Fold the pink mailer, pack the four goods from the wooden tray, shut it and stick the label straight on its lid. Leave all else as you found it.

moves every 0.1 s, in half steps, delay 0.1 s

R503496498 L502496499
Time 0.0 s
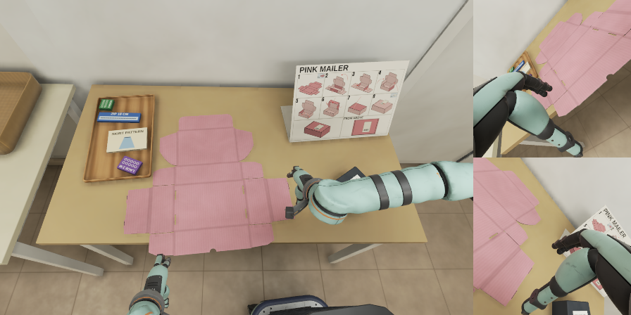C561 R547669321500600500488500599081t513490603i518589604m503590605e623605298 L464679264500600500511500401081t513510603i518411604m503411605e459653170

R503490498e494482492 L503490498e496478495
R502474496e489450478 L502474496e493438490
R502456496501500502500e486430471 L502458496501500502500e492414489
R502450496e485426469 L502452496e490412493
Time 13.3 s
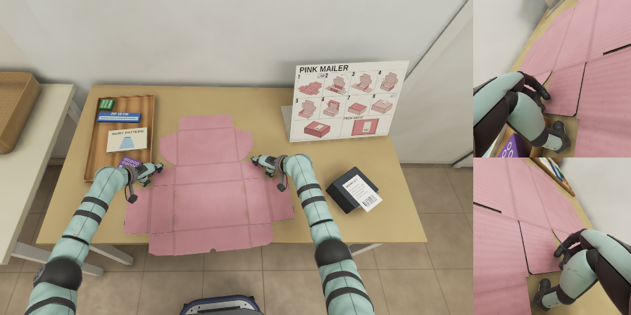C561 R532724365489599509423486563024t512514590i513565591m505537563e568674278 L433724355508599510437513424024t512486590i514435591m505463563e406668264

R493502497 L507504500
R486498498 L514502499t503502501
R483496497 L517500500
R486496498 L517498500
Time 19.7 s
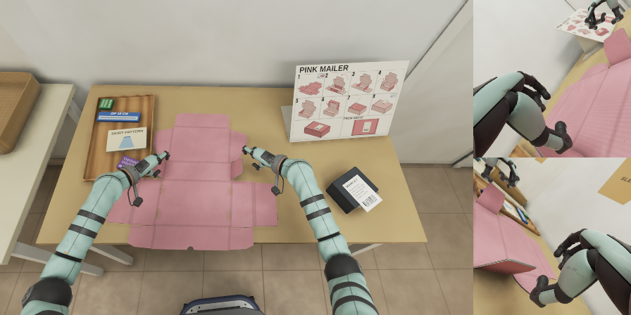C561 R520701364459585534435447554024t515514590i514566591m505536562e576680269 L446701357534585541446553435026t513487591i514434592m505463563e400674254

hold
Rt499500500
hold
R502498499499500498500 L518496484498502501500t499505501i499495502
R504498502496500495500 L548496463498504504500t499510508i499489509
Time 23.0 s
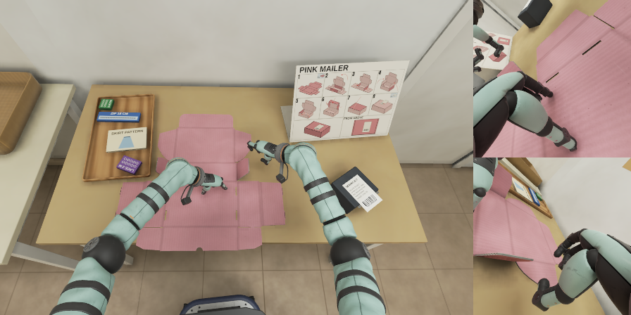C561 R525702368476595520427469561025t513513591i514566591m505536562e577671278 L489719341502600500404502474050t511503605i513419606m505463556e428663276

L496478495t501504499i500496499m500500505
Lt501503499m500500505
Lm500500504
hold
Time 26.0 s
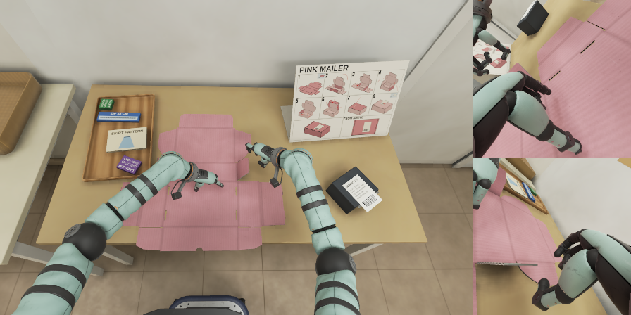C561 R522701365478595522433469567025t513513591i514566591m505536562e566671271 L484717343504600501402504482055t513507604i513415605m505464562e416663283

hold
hold
R495516496498500497500 L498508494
R486534498494500495500 L491520491
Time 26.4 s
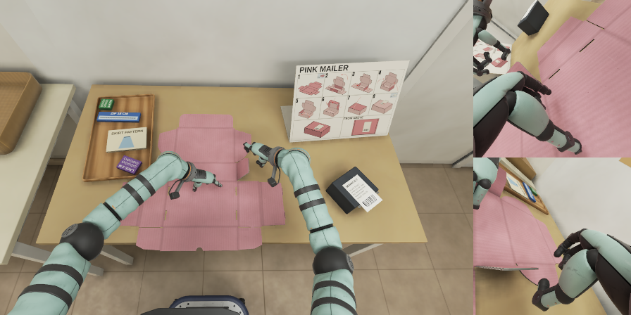C561 R522703365479595521432470567025t513513591i514566591m505536562e565671271 L483718343504600501402504482055t513507604i513415605m505464562e416663283

R480540497494500495500 L490524493
R478536496495500494500 L493524497500498500500
R466516497495500494500 L495518496
R456494500495500494500 L493518497500500500500t500498501
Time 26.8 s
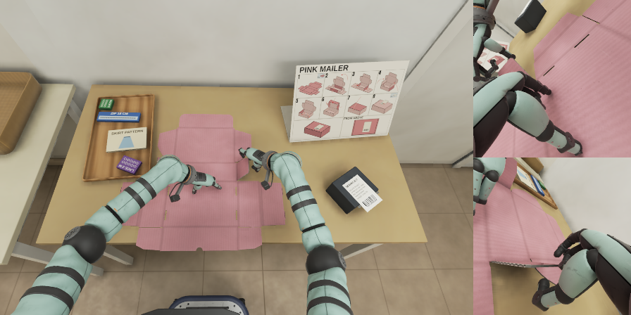C561 R517710365483597517431476568025t513513591i514566591m505536562e560671273 L483721342502600501402502482057t512509604i513415605m505464562e417664282

R447484501498498497500
R444482501501498502500 Lt501497501
R444490498501498502500 Lt501497501
R446496500501496502500 Lt500496501
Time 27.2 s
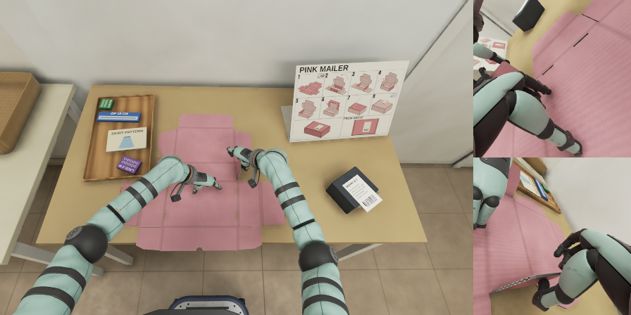C561 R505708365483597516430477568025t513513591i514566591m505536562e555671275 L483721342501600500402501482057t513508604i513414605m505464562e418664282

R447506499502496503500
R447516499
R453526500501498502500
R458532500504498502500
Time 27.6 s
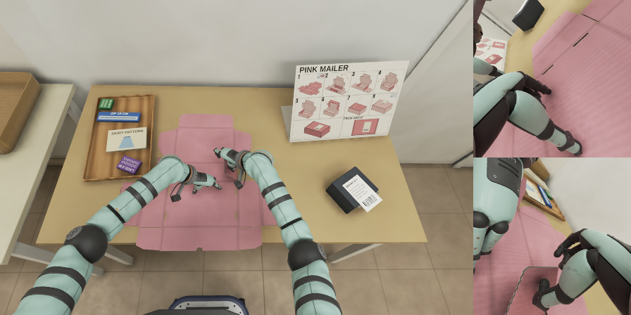C561 R495712364481597517429475565025t513513591i514566591m505536562e548671277 L483721342501600500402501482057t513508604i513414605m505464562e418663283

R467540499504498502500 Lt501495501
R474542499501498502500 Lt500495501
R484526499501498502500
R497500500
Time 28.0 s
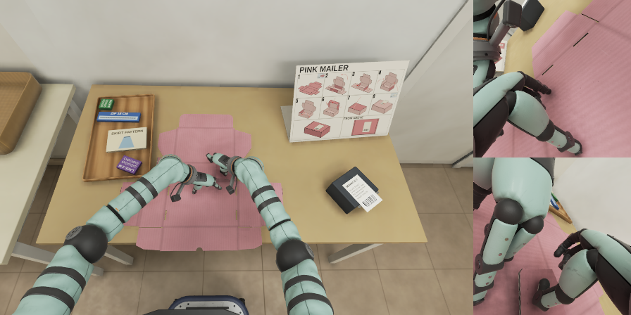C561 R489720364479596518428472564025t513513591i514566591m505536562e542672277 L483721342501600500402501482057t513508604i513414605m505464562e418663283

R517468500507502507500 Li499501500
R537442500512504513500 Lt500494501i499502500
R556440499514504517500t501499500
R569452500516504518500
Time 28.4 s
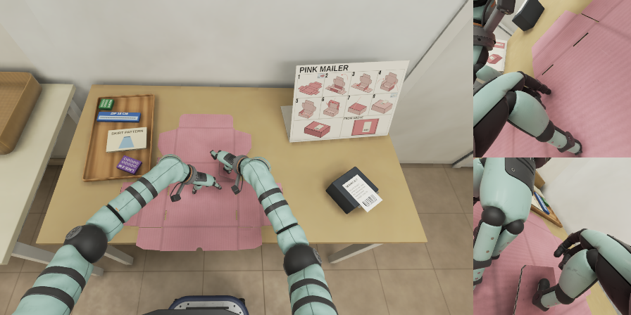C561 R496710365472592526432462563025t513513591i514566591m505536562e551675272 L483721342501600500402501482057t513508604i512414605m505464562e418663283

R579472500516504518500
R580486499516504516500t500501500 Lt500493501
R566476499511502512500 Li500502501
R544458496 Lt500494501
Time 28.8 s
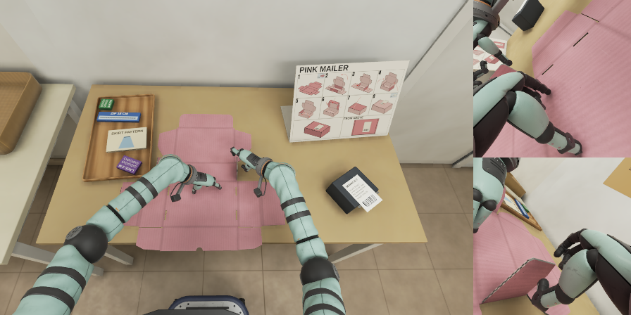C561 R513704365462585537439447559025t514513591i514566591m505536562e560678266 L482721342501600500402501482057t513508603i512414605m505464562e418663283

R526440474501500502500 Li501502501
R514436448
R505460422500500500500
R500488404 Lt499495500
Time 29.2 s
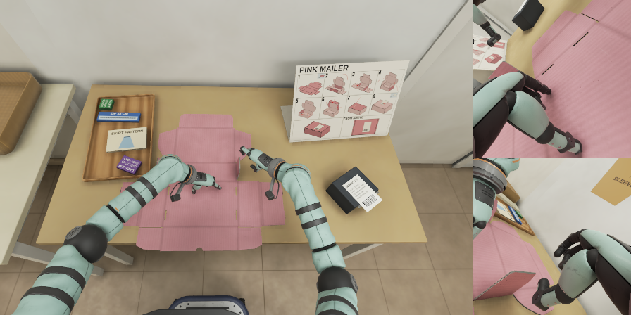C561 R517693354462585538440447559025t514513590i514566591m505536562e572679258 L482721342501600500402501482056t513508604i513414605m505464562e418663283

R498502398e532532415
R497506396e524530414
R497506396e523522412 Lt499494501i500503500
R498508398e520518412
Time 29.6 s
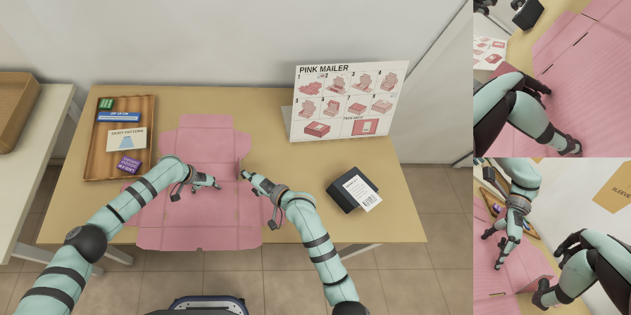C561 R517694331462585538440447559025t514513590i514566591m505536562e578686238 L482721342501600500402501482056t513508603i513414605m505464562e418663283

R492512400e512516410
R480516401497500500500e500516414 L495516496
R461524412491500491500e481520432 Lt499494501
R442532426485498486500e461526459 Li500504501
